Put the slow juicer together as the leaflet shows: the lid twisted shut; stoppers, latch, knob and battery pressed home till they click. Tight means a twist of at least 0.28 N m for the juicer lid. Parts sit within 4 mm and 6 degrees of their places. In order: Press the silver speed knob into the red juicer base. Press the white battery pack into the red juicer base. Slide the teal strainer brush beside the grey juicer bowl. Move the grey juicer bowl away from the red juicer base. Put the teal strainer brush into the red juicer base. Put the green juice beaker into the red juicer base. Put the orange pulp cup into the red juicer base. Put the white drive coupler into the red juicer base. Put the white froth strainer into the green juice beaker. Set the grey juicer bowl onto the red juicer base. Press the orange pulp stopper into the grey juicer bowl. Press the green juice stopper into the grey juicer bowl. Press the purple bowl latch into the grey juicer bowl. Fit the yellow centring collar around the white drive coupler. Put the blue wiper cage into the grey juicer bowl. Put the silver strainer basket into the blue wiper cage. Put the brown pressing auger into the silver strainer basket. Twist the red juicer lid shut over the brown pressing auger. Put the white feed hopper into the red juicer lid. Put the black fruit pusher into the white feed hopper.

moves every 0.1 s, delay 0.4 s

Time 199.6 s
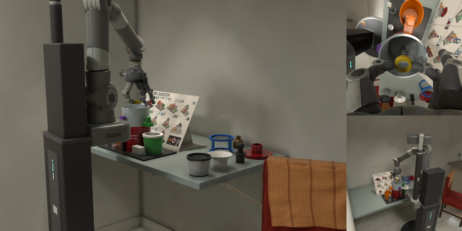C509 R454575814499600500561500579038t500466659i530595676m500527660r470596676e425459732

R500509500t500506497m500490497
R500505500m500490497r500499500
Rt500505498m500491497
Rm500492497
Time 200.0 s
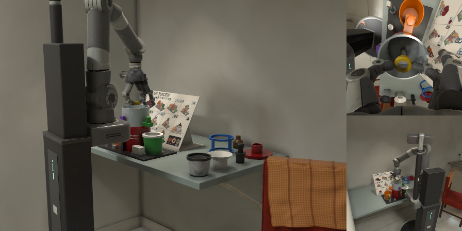C509 R454577814499600499561501579038t500466658i530595676m500527660r470596676e426459734

hold
Rt500503499m500494498
Rt500501499m500498499
Rt500499500m500501500
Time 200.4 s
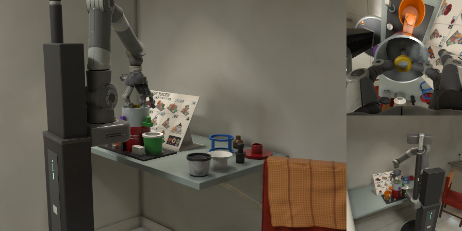C509 R454580815500600499561501579039t500466658i530595676m500528661r470594676e427459736

Rt500498500m500502500
Rt500497500m500503500
Rt500496502m500504500
Rt500496504i500514492m500507502r500514493
Rt500498502i500520488m500505502r500520489
Rt500500501i500520487r500522486
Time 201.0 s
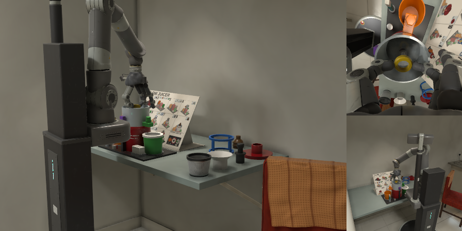C509 R454580815499600499561501579042t500464658i530595676m500530661r470594676e427459736

Ri500515490r500516489
Ri500510492r500511491
Ri500508494r500507494
hold
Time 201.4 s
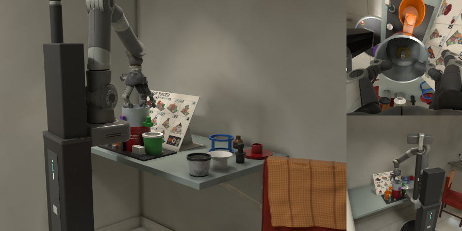C509 R454580815499600499561501579052t500460661i530606671m500536663r470605671e427459736

R500499500
R500492500
R500485500
R500483499
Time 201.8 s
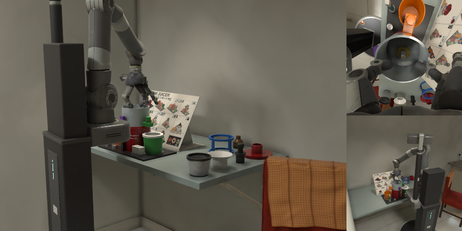C509 R454580815500600499561501579052t500461661i530622659m500536663r470622659e427459736

R500485500
R500491500
hold
hold
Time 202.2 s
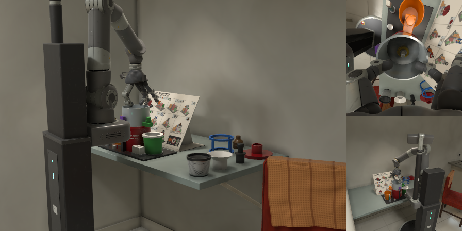C509 R454577815499600499561501579052t500461661i530625657m500536663r470624657e426459734

hold
Rt500498503m500502502
Rt500486511m500514510
Rt500467517m500533516
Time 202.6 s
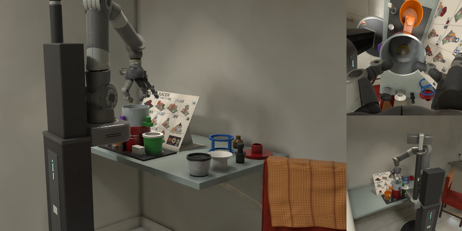C509 R454572814500600499561501579052t500461661i530625657m500536663r470624657e425459732

Rt500458514m500543513
Rt500464506m500537505
Rt500478500m500522499
Rt500488497
Rt500494498
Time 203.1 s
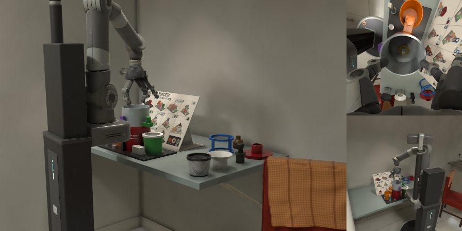C509 R454573814499600499561501579097t500440675i530625657m500561677r470624657e425459732

hold
R503494500
R507485499
R518480498500501500500t500508500m500492500
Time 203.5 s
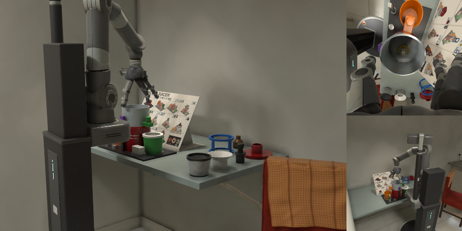C509 R454573814499600499561501579152t500410677i530625657m500590678r470624657e425459732

R533482495t500505501m500497501
R545486494500502500500t500504501i500497502m500493502r500496504
R550487494t500503499i500500499m500497499r500501500
R550487493500502500500t500503499i500501499m500498499
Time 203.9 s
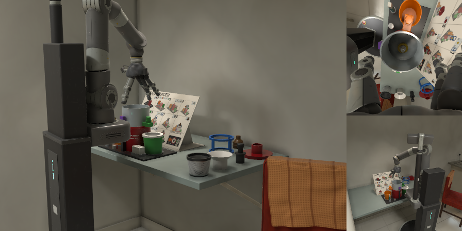C509 R457568814500600499561501579152t500408676i530624657m500590678r470624657e424459731

R550488493500503500500m500500498
R550491493
R551495493500502499500t500502501i500498502m500495501r500500499
R551499493500502499500t500502500i500499500m500498500r500502498
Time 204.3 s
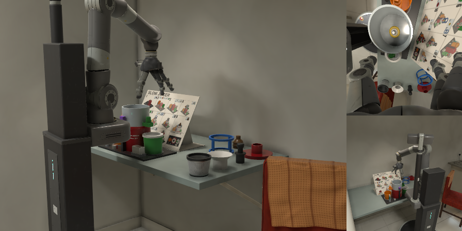C509 R476561812499600499563501577144t500415677i530623658m500582679r470624658e427459733

R551503493500502499500t500502501i500499501m500496501r500502498
R551508494500502499500t500501499i500501499m500500499
R550513494500503499500t500502501i500500501m500497501
R548517493t500499499i500501499m500501499
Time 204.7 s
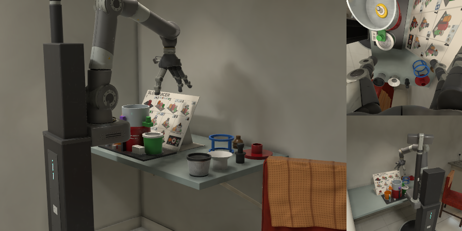C509 R499558809499600499566501575141t500416676i530624658m500581679r470621660e435460739

R546521494501502499500t500500499r500505496
R545524494501502499500
R545525494500502499500i500503497r500503497
R544526495500502499500
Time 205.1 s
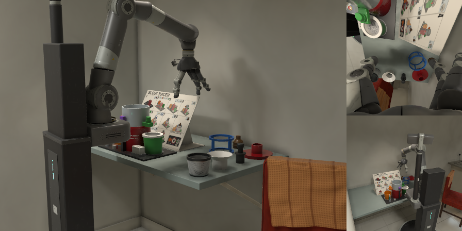C509 R521562807499600499569502573137t500418677i530624657m500578679r470621660e447463747

R543528495501502499500
R539532495501502499500
R533538496
R524543497500501498500
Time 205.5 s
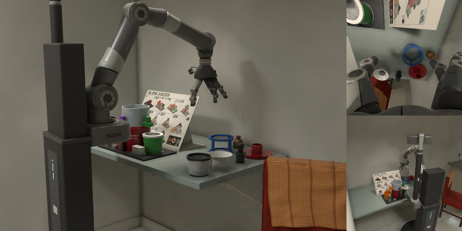C509 R542573804499600499571502571138t500418676i530622660m500580678r470625657e462470754

R513545499
R505540500
R501531500501500499500
R499519501
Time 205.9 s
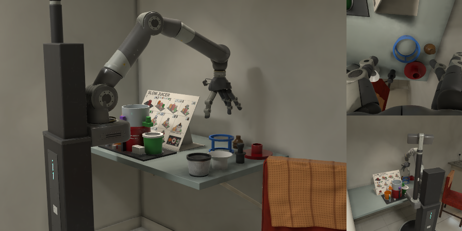C509 R558588802499600499572501569138t500418675i530622659m500580678r470625657e476480760

R499507501
hold
R499500500
hold
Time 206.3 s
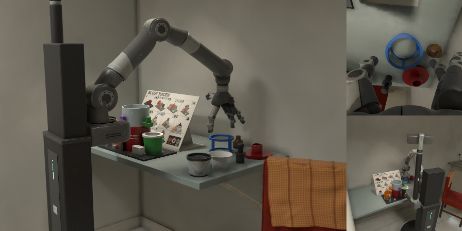C509 R561604802499600500573501569138t500418675i530622659m500580678r470625657e484487763

R500505500
R500513500
R500518500
R500517500
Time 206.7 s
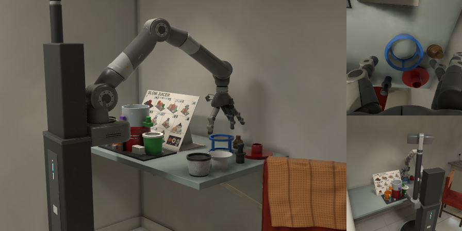C509 R560605802500600500573500569138t500418675i530622659m500580678r470625657e484487763

R500514500
R499511500
R500507500
hold
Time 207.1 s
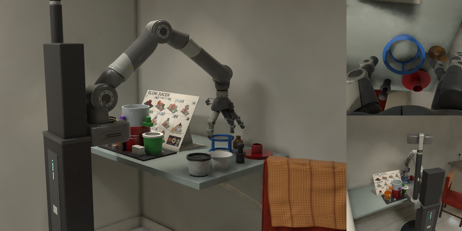C509 R560611802500600500573500569138t500418675i530622659m500580678r470625657e485489764

hold
Rt500505500i500503497m500495500
Rt500513500m500487500
Rm500487500
